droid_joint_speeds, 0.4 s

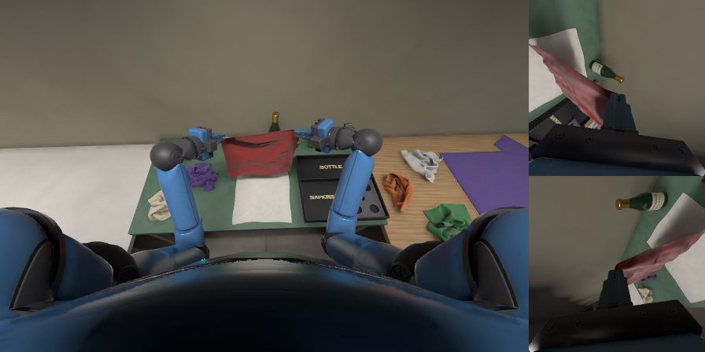R joints 10 12 131 49 -94 -121, 542 -125 451, 60 66 -45, -30 -34 -89, 2. L joints 6 6 139 29 -90 -99, 535 158 436, 76 -40 -51, 53 -8 85, 2. Torso joints 806. Base. Head 0 60. Camera 97 0 915, 50 0 -87, 0 -100 0

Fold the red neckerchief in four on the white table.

[0.04, 0.03, -0.09, 0.11, -0.06, -0.10, 1.00, -0.19, -0.10, 0.11, -0.40, 0.22, -0.12, 1.00, 0.000, 0.000, 0.000, 0.000, 0.00, 0.00]
